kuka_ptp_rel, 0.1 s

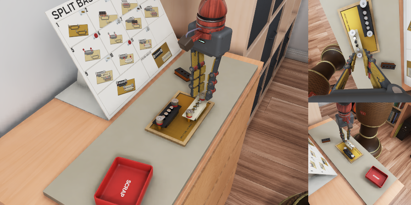R joints -13 25 36 87 0 33 128, 583 131 847, -1 0 -100, 91 -42 -1, 24. Torso joints 245. Camera 481 785 1335, 26 -73 -63, -94 -34 0

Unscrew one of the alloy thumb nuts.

PTP_REL {A1 -0.10, A2 0.00, A3 0.01, A4 -0.01, A5 -0.41, A6 -0.03, A7 0.93}
GRIP(9.2)
